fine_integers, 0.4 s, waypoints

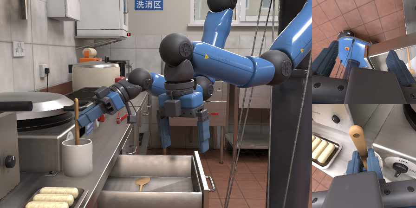R 717 -223 302, 86 -16 -49, -19 -98 0, 16. L 626 94 279, -11 3 -99, 20 -98 -5, 94. Camera 1223 635 493, -67 -72 -14, -73 68 0
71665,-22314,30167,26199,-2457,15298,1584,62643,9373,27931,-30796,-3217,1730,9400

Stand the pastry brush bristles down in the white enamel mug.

71715,-22321,30130,26216,-2459,15274,4384,62679,9366,27918,-30793,-3215,1736,9400
